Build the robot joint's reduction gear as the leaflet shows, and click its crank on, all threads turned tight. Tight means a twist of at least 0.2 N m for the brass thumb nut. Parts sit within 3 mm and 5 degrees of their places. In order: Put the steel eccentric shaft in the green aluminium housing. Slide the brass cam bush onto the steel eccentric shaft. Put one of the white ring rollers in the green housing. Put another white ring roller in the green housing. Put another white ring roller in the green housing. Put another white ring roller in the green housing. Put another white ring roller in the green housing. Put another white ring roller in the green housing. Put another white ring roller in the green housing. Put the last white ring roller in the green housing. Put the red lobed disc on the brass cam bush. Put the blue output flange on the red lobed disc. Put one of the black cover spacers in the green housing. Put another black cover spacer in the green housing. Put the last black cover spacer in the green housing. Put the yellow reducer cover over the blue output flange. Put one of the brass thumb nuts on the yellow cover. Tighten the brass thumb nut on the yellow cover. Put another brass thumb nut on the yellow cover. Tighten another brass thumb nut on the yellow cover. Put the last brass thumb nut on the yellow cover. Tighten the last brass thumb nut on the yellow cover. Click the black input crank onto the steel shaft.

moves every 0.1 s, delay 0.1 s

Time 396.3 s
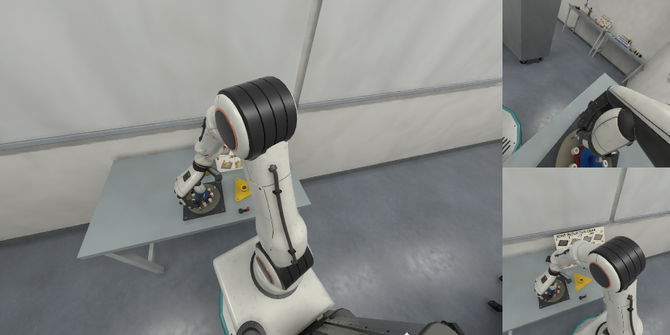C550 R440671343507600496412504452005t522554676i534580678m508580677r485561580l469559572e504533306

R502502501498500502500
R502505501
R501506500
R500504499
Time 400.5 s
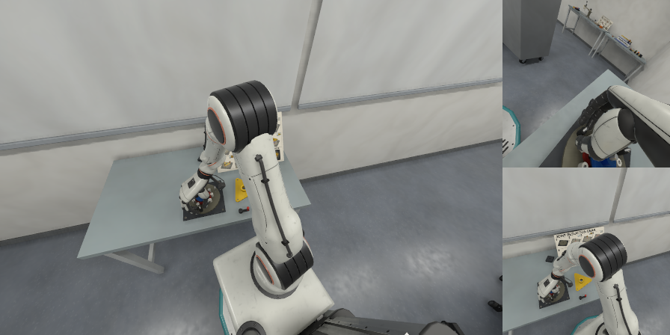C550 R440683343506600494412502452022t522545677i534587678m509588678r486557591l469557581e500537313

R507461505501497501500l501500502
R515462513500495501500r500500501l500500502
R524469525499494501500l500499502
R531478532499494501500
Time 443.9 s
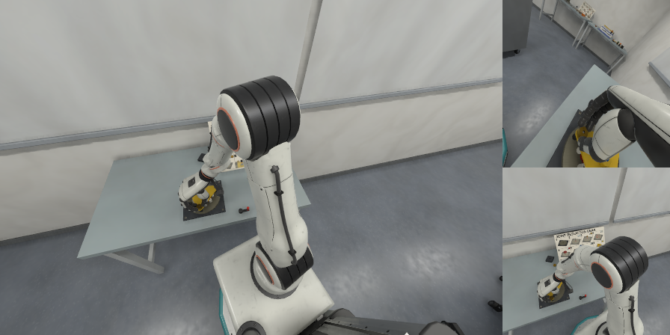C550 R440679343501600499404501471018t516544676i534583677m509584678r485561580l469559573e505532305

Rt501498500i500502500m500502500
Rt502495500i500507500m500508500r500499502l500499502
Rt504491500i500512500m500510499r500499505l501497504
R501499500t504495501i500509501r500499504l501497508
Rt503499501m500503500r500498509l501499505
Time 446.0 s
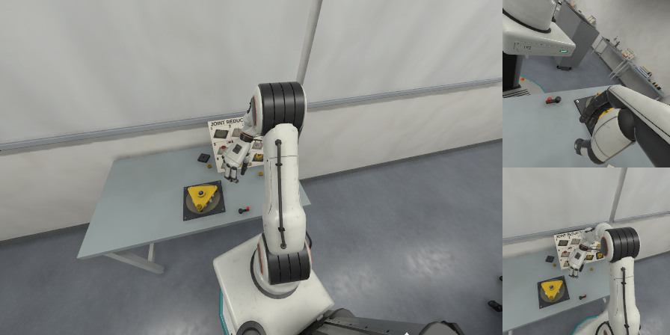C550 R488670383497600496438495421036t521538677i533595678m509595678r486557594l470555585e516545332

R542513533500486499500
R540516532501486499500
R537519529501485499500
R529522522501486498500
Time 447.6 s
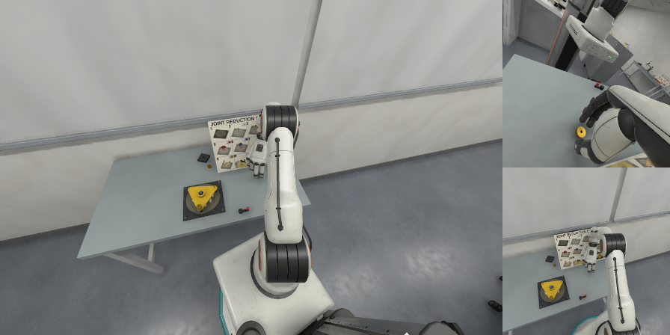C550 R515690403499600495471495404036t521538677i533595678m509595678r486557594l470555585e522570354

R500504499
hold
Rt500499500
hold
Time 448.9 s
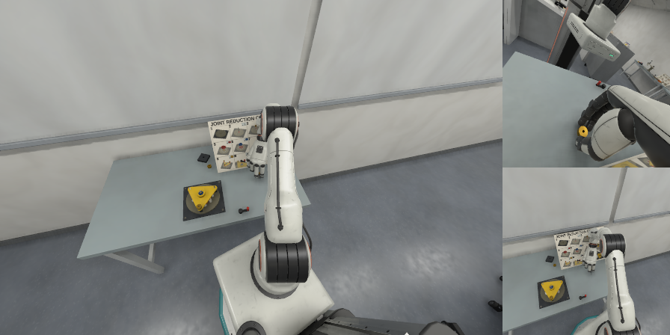C550 R515692404499600496472496404019t521544677i534585679m509584678r486557594l470555585e522570354

Rt500505499i499497499m500499499
Rt501509498i499495499m500498498r500500497l501501497
Rt501512496i499494498m500497497r500500496l501501496
R499498498m500496498r500500496
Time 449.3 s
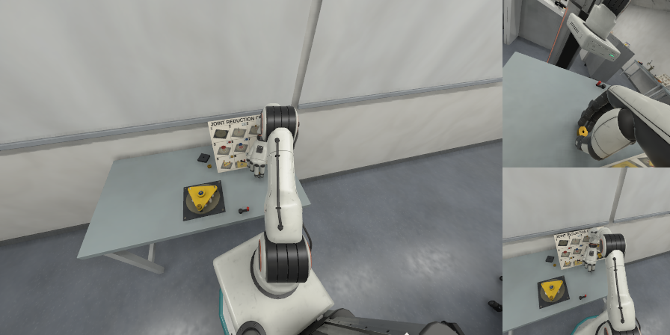C550 R515692404499600496472496404017t521545677i534583678m509583678r486557592l470556583e522570354

R495490497500499500500t501512497i499493498m500495498r500500496l501501496
R488482495500498500500r500500496
R474479490500497500500r500501496l500501497
R462480486500496500500t500511497r500501496l500501497
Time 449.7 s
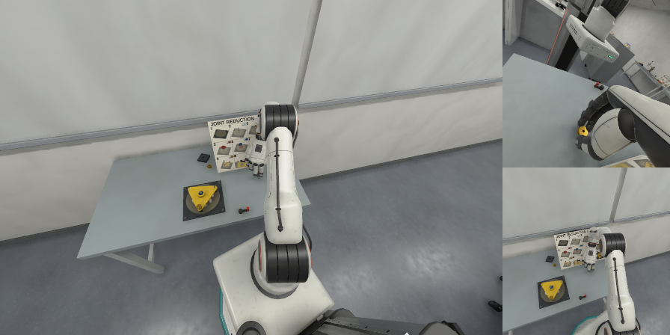C550 R513688402499600496473496404016t522546677i534583678m509582678r486557587l470557578e520568353

R454482483500496500500
R450484481499496500500r500501496l500501497
R449486481499497501500
R449488482499497501500r500501497l500501497
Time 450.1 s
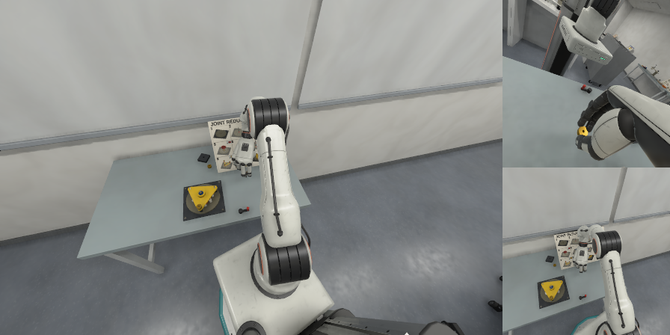C550 R492680395500600496479496402016t521546677i534583678m509582678r486558582l469559574e509559345

R450489481499497501500
R450490481500497501500r499502498
R450490482500497501500
R450491482499497501500
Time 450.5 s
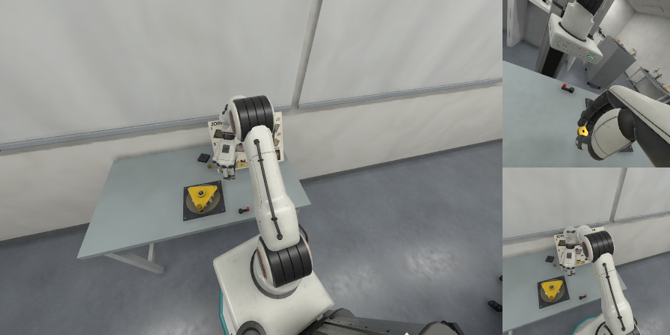C550 R470676387501600496484497401016t521546677i534583678m509582678r486560579l469559572e499557340

R449492482499497501500
R449493482499497501500
R449493482500497501500
R449495482500497501500
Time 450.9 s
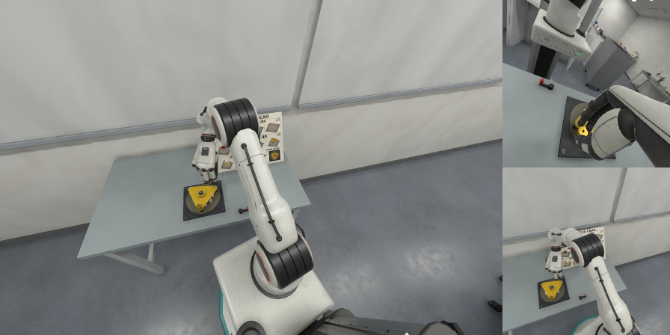C550 R448672379501600496489496401016t521546677i534583678m509582678r486560579l469559572e488558336

R451497482500497501500
R455500483500496501500
R463505486500496501500
R472508490499496501500
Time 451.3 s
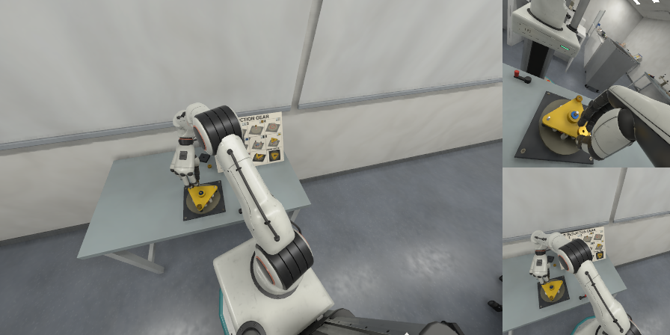C550 R429672373502600496494496400016t521546677i534583678m509582678r486560579l469559572e481562335

R487505495
R497501498
R502499500
hold
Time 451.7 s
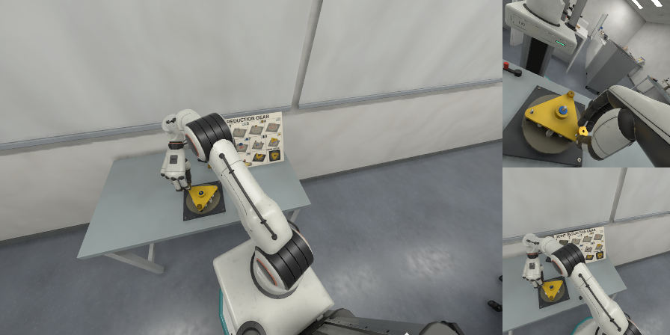C550 R421674370501600495497495400016t521546677i534583678m509582678r486560579l469559572e476566334

hold
hold
hold
R502498501
hold
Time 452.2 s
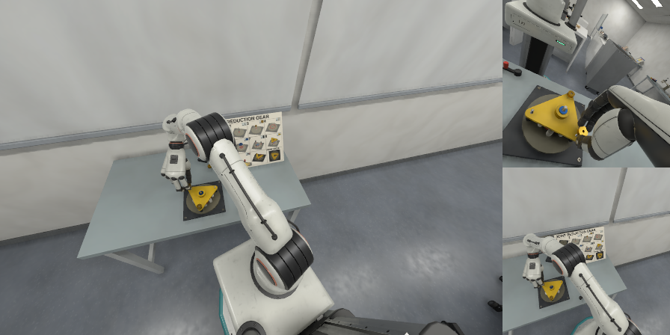C550 R422674370501600495497495400016t521546677i534583678m509582678r486560579l469559572e476566334

hold
R501500499
R501501498501500501500
R502503498
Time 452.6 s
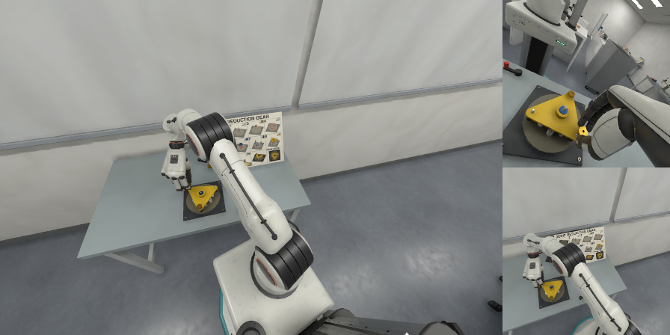C550 R422675370501600496497496400016t521546677i534583678m509582678r486560579l469559572e476565334

R502505499
R501506499
R501504499
hold
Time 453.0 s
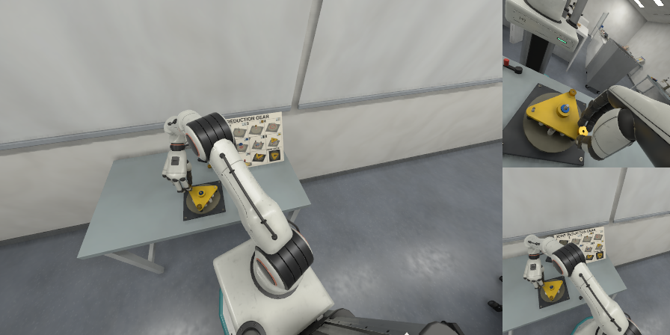C550 R422677370500600496497496400016t521546677i534583678m509582678r486560579l469559572e476566335

hold
R501498500
R501499500
R501502500
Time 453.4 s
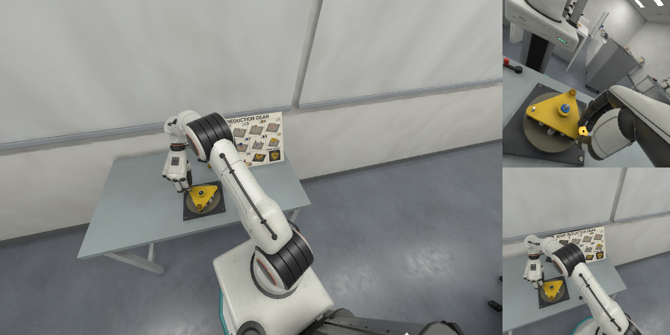C550 R422677370500600496497496400016t521546677i534583678m509582678r486560579l469559572e476566335

R501505500t502511497r500501500
hold
hold
hold
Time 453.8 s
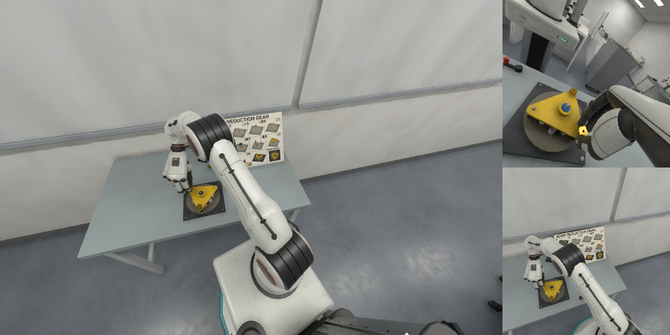C550 R422678370500600496497496400015t522546677i534583678m509583678r486561579l469559572e476567335

Rt501508498i499495499m500496499
Rt500503500i500498500m500499500
Rt500499500i500501500m500501500
Rt500499500
Rt500498499i500502499m500502499
R501500499t500498500i500502500m500502500
Rt500495500i499507500m500508500r500499502l500499502
Rt500491500i499512500m500512500r500500505
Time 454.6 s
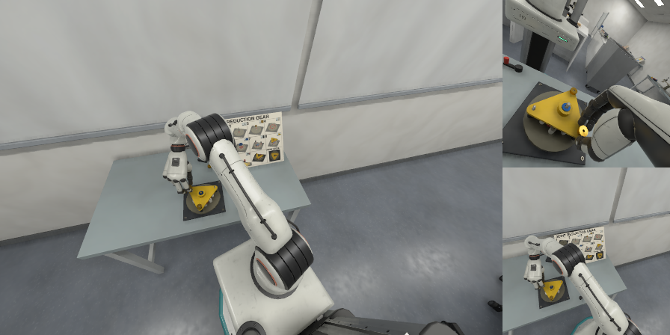C550 R422679370500600496497496400022t522543677i534586678m509586678r486561580l469559572e476567335

Rt500494500i500509500m500509500r500498505l501497507
Ri500504500r500497509l501499504
R503499498r500498507l501498507
R509500488502500500500r500499507l501499506
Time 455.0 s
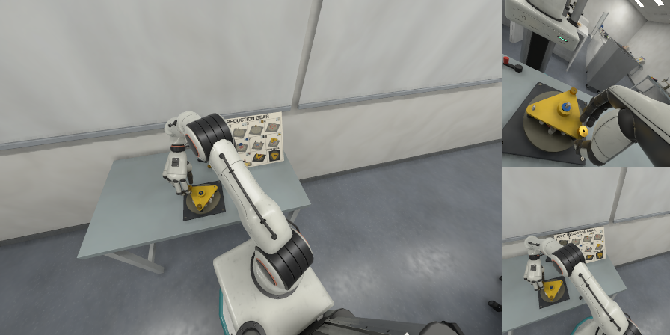C550 R422678370500600496497496400039t522536677i534596678m509596678r486558588l469557578e476566335

R514501478503500500500r500500503l501499505
R510499474r500500502
R503498476501499500500t499504500
R492499481500499500500t498507499l500500501
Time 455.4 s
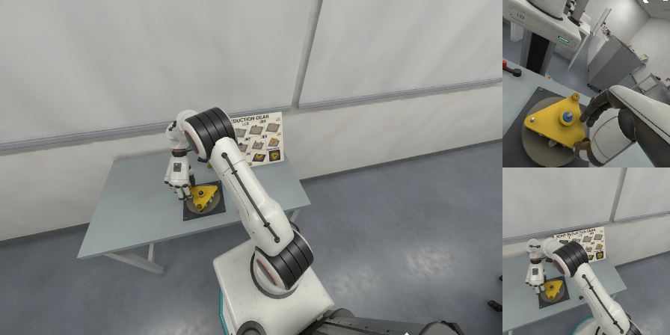C550 R426679362500600499497499400044t524531678i534596678m509596678r486557593l470555584e478558329

R483499487t496508499
R479499498t493505499
R480499508t491500499
R489500516t493496500
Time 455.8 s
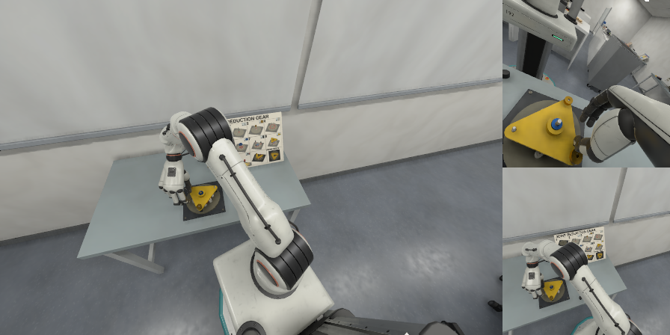C550 R421679358501600500498500400032t525543676i534596678m509596678r486557594l470555585e476559328

R499500520500499500500t495493501
R510499519t498491502
R517499513500499501500t502490502
R521499502t506493501
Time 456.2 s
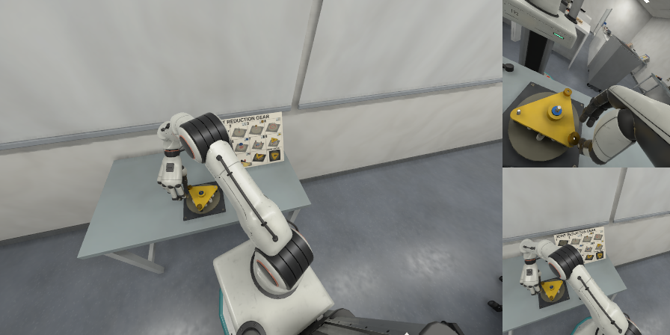C550 R420679365501600499499499400037t513538676i534596678m509596678r486557594l470555585e476563332

R521500492t509498501
R514499484t509503500
R504499480500499499500t507509499
R492499481t503511499
